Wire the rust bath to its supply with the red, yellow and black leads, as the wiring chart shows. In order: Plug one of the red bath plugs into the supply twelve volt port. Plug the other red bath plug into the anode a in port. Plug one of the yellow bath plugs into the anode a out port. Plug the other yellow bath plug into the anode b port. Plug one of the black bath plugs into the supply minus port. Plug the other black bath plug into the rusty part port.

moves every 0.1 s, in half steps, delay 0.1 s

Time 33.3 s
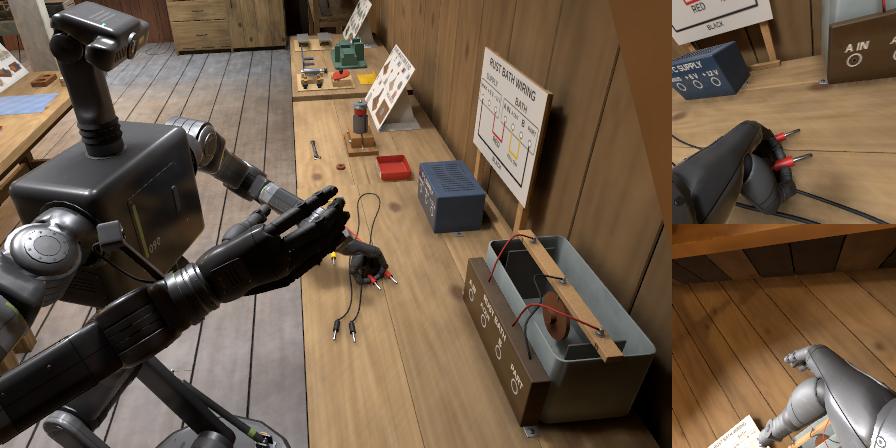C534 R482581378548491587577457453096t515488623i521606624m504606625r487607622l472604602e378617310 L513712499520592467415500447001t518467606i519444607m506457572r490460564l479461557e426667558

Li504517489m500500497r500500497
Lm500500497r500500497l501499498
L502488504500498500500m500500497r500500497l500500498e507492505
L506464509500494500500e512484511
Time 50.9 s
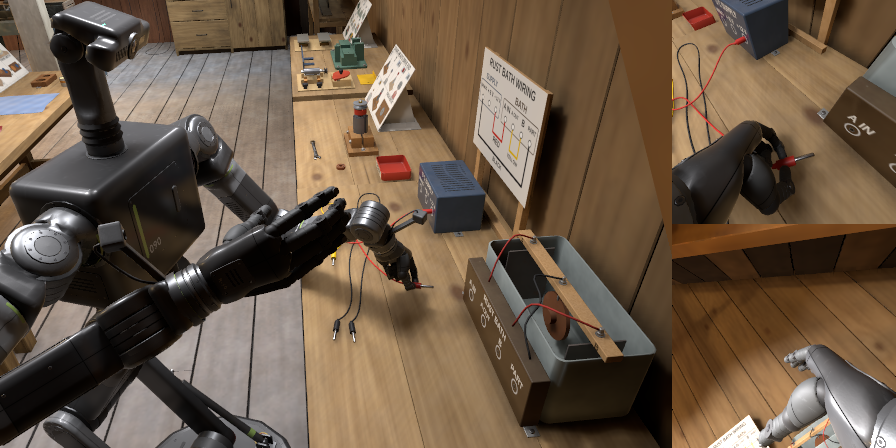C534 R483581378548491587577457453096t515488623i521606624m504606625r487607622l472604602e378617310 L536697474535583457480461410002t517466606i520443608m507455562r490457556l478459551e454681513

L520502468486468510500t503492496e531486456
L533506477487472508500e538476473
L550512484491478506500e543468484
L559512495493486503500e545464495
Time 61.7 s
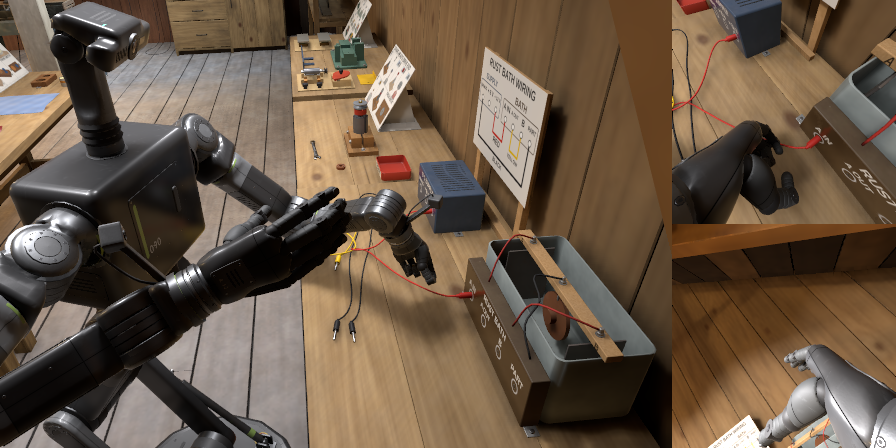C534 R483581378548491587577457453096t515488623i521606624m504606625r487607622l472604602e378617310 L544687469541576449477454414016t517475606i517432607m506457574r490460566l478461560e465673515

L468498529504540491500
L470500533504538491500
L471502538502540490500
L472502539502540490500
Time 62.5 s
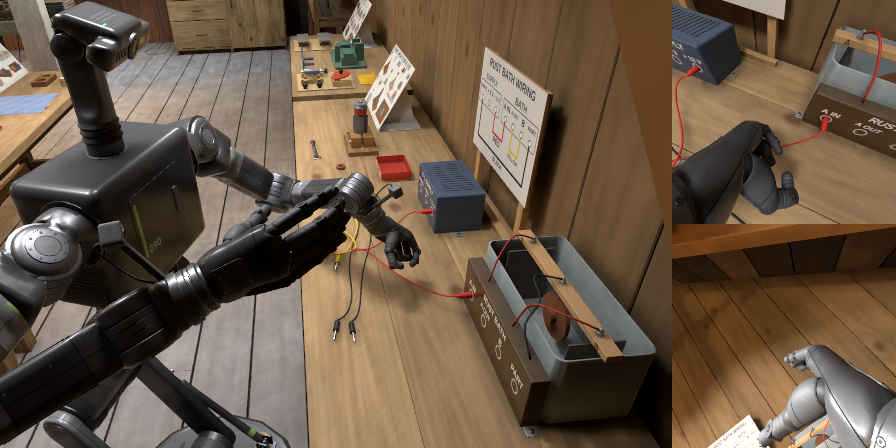C534 R483581378548491587577457453096t515488623i521606624m504606625r487607622l472604602e378617310 L530687482519575437430465438016t517475606i517432607m506457574r490460566l478461560e449670544

L474502538504540491500
L472502537504540491500
L472500537504538491500
L471500538504538491500
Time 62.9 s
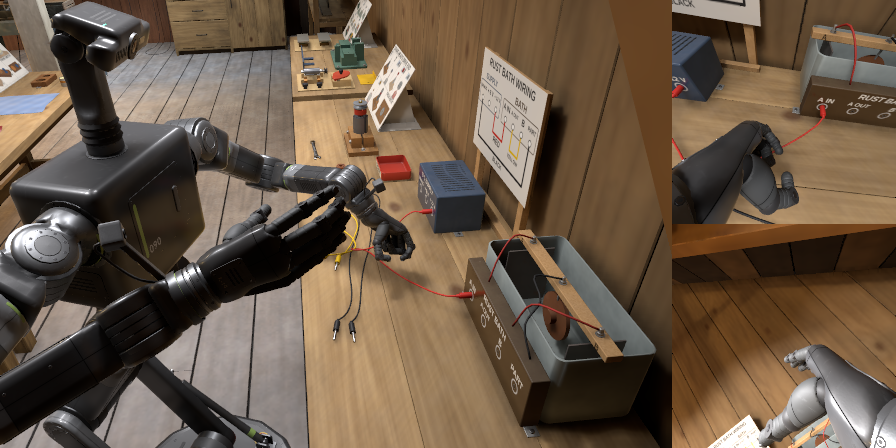C534 R483581378548491587577457453096t515488623i521606624m504606625r487607622l472604602e378617310 L524688489506576436413472459016t517475606i517432607m506457574r490460566l478461560e440662558

L474502538504538491500
L474502538504540491500
L472502537504540491500
L472502537504538491500
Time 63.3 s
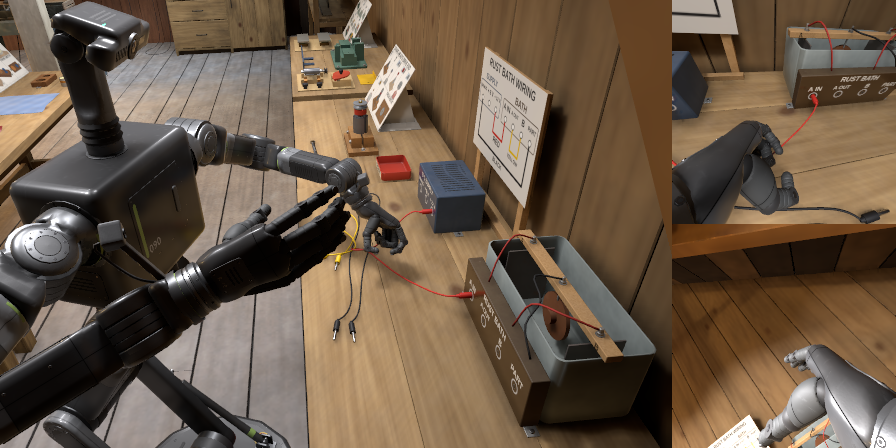C534 R483581379548491587577457453096t515488623i521606624m504606625r487607622l472604602e378617310 L518689497494578438403479484016t517475606i517432607m506457574r490460566l478461560e434651568

L473502535504538491500
L473500535504540491500
L473500535504540491500
L473502535504540491500
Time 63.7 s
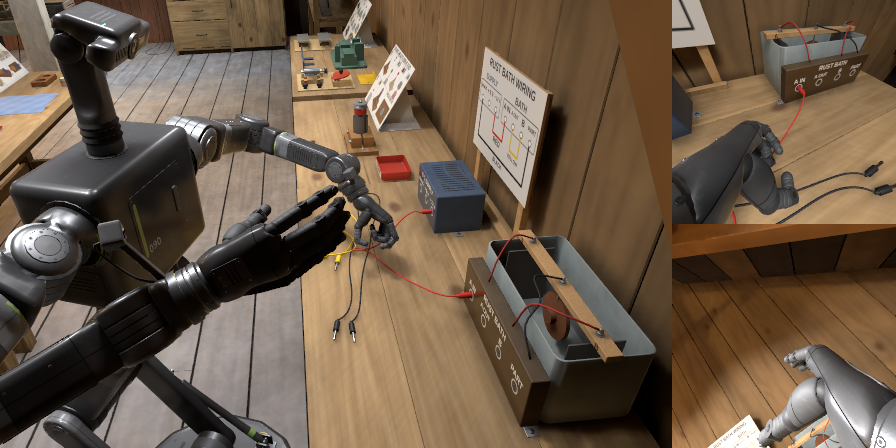C534 R483581379548491587577457453096t515488623i521606624m504606625r487607622l472604602e378617310 L512689505483581444401486510016t517475606i517432607m506457574r490460566l478461560e430639575

L471502534504538491500
L471502534504540491500
L470502533504540491500
L471502534504540491500
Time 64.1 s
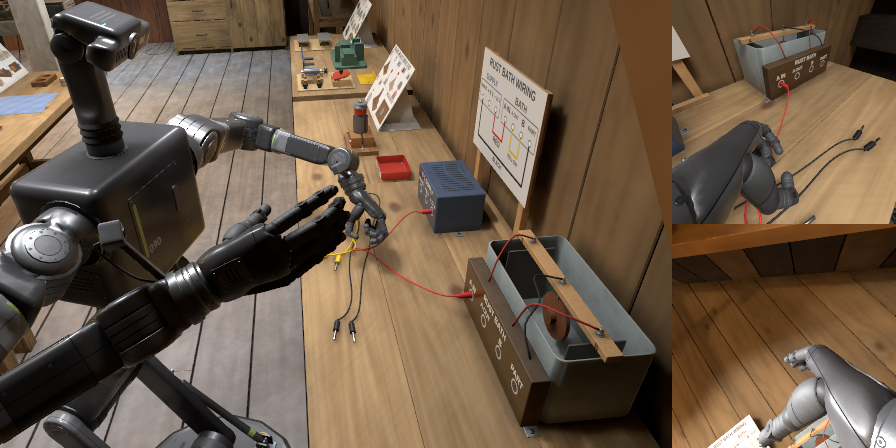C534 R483581379548491587577457453096t515488623i521606624m504606625r487607622l472604602e378617310 L506690512474584452407492536016t517475606i517432607m506457574r490460566l478461560e426638576

L471502534505540489500
L473500532505540489500
L473500532504540491500
L471502534504538491500
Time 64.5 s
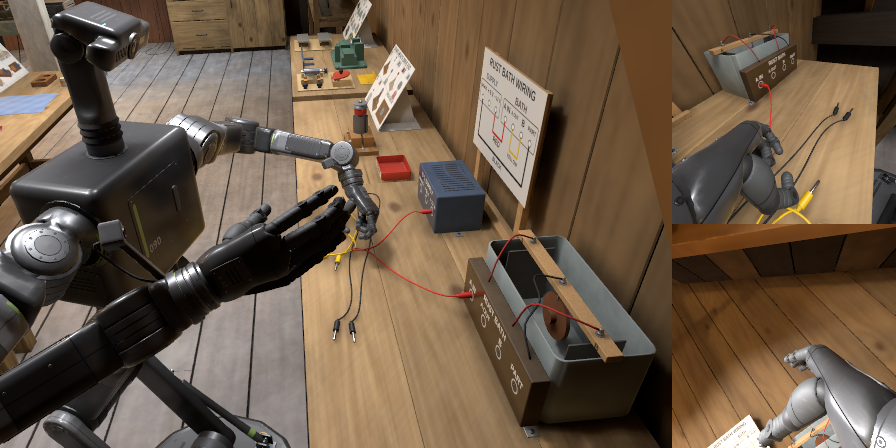C534 R483581379548491587577457453096t515488623i521606624m504606625r487607622l472604602e378617310 L499690520469587463420498560016t517475606i517432607m506457574r490460566l478461560e423641575

L470502533504540491500
L470502533506540492500
L472504529506538492500
L474510523506536492500
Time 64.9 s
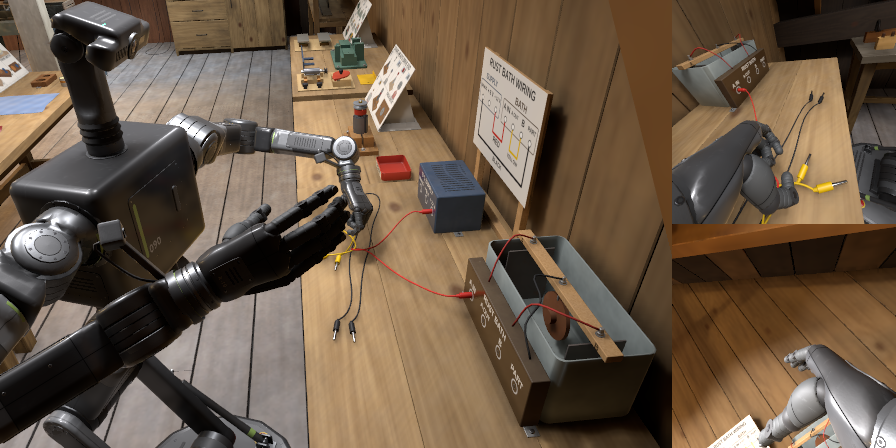C534 R482581379548491587577457453096t515488623i521606624m504606625r487607622l472604602e378617310 L493691527467591474439500579016t517475606i517432607m506457574r490460566l478461560e422642575

L476522510505530493500
L483530500503522495500
L491524496501512498500e506500499
hold
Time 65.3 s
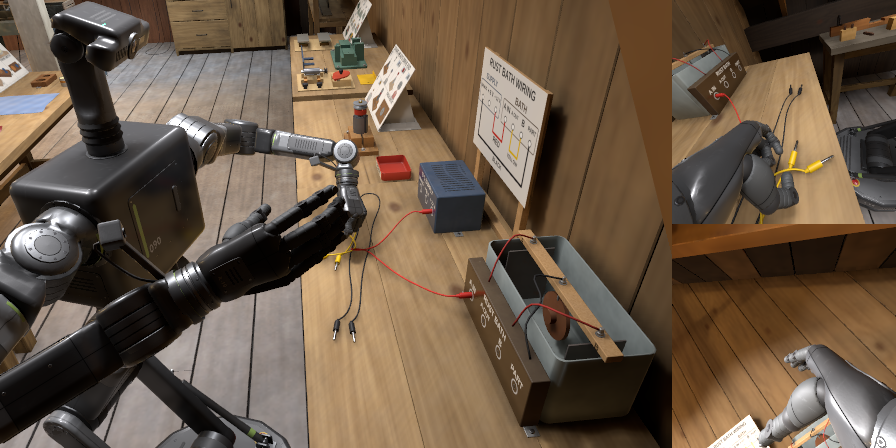C534 R482581379548491587577457453096t515488623i521606624m504606625r487607622l472604602e378617310 L489696529467593483456500590016t517475606i517432607m506457574r490460566l478461560e422642575

hold
hold
hold
hold
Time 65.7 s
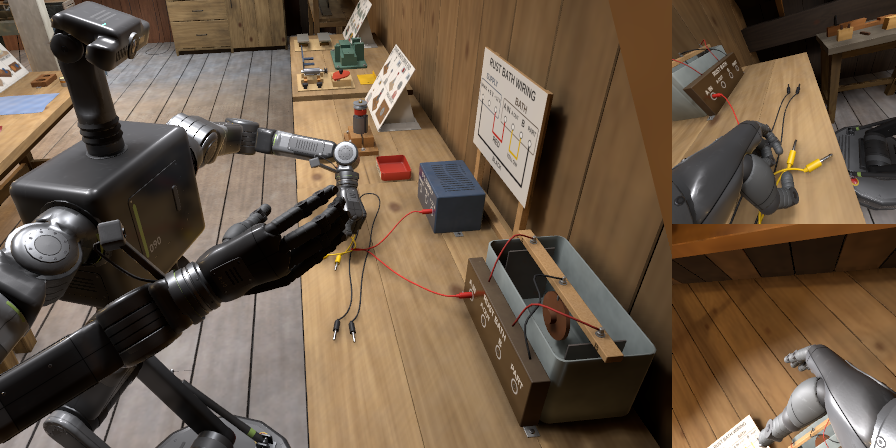C534 R483581379548491587577457453096t515488623i521606624m504606625r487607622l472604602e378617310 L489696529466593483456501590016t517475606i517432607m506457574r490460566l478461560e423642575

L502498497
hold
hold
hold
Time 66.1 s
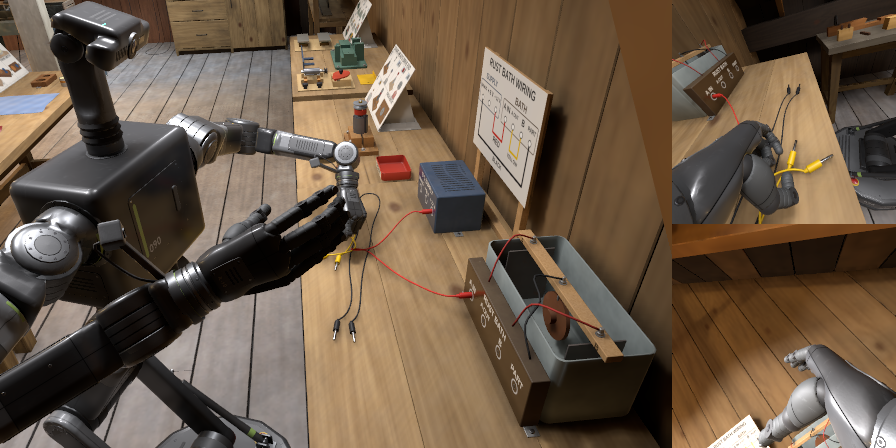C534 R483581379548491587577457453096t515488623i521606624m504606625r487607622l472604602e378617310 L489696529466593483456501590016t517475606i517432607m506457574r490460566l478461560e423641575

L484520491500494500500
L467542484500488500500
L459552481500486500500
L463548484501486498500
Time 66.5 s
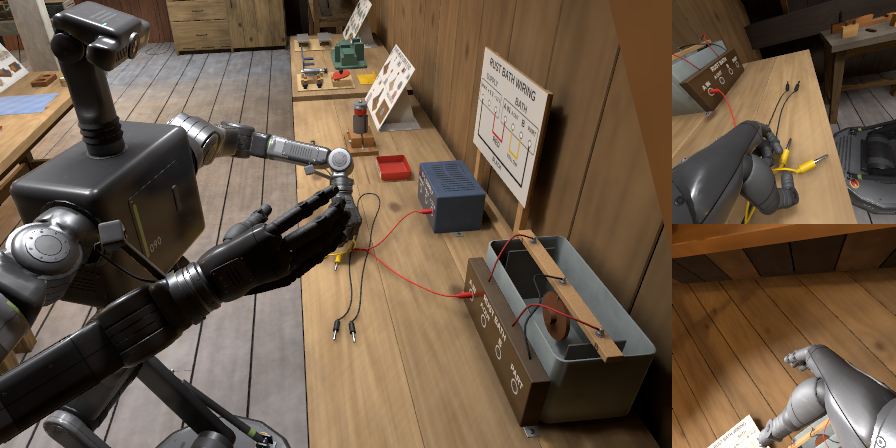C534 R483581379548491587577457453096t515488623i521606624m504606625r487607622l472604602e378617310 L485702527467593481451501587016t517475606i517432607m506457574r490460566l478461560e419644575

L475540487
L485534490
R504500498 L493530493
L495526494
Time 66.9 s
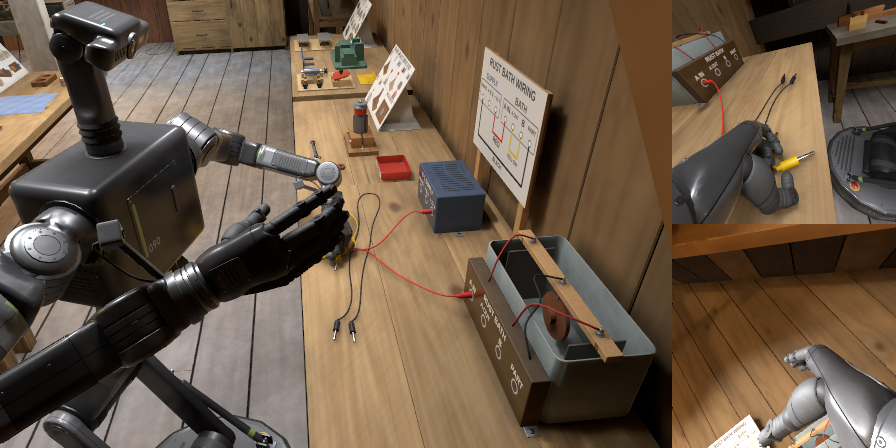C534 R482581379548491587577457453096t515488623i521606624m504606625r487607622l472604602e378617310 L480710525469593480447501585016t517475606i517432607m506457574r490460566l478461560e412648573

L495518497
L497508498500500503500
hold
Lm501500501
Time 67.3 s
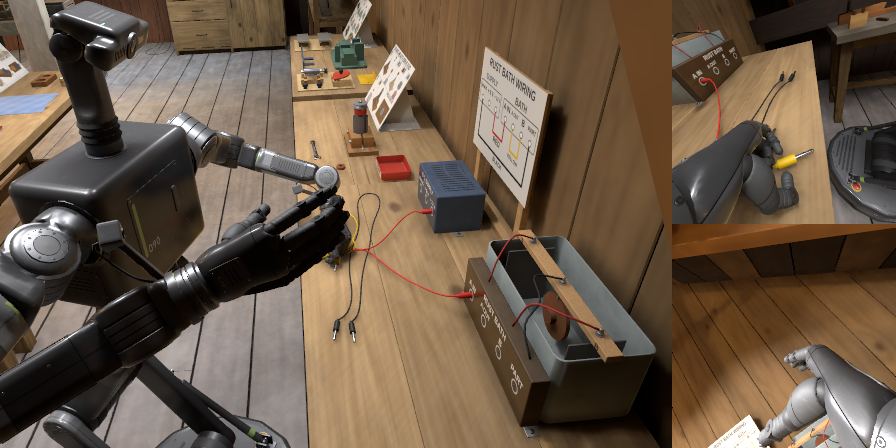C534 R482581379548491587577457453096t515488623i521606624m504606625r487607622l472604602e378617310 L479712524470593480447501585016t517475606i517432607m506457574r490460566l478461560e411650572

hold
hold
hold
L500506500t500495500i500505500
